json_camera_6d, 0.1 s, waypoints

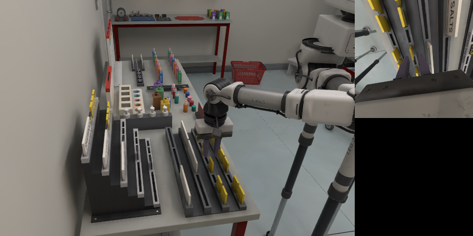R 110 114 896, -3 86 52, -98 7 -17, 24. Base. Camera 656, 3 -86 -52
{"arm": {"position": [0.110, 0.114, 0.896], "rotation": [0.178, 0.512, -0.840, -0.984, 0.067, -0.168], "gripper": 0.024}, "base": [0.000, 0.000, 0.000]}

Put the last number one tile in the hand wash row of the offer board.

{"arm": {"position": [0.116, 0.128, 0.908], "rotation": [0.173, 0.518, -0.838, -0.985, 0.068, -0.161], "gripper": 0.024}, "base": [0.000, 0.000, 0.000]}
